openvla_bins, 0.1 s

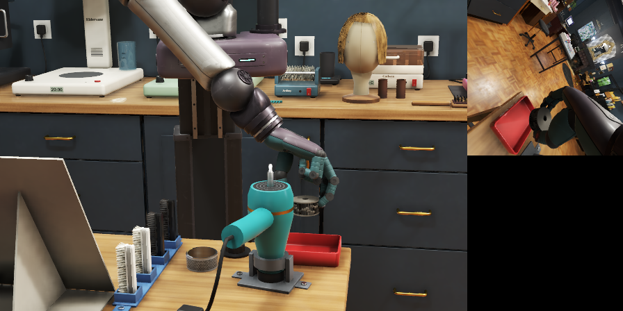R 129 81 1248, 9 99 -7, 100 -9 4, 42, tips 15 15 125, 24 72 126, 6 72 125, -10 43 56, -22 41 51. Base. Camera 497, -2 -97 -25

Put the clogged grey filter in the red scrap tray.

128 128 128 128 128 128 70 128 128 128 128 128 128 128 128 128 128 128 128 128 128 128 128 128 128
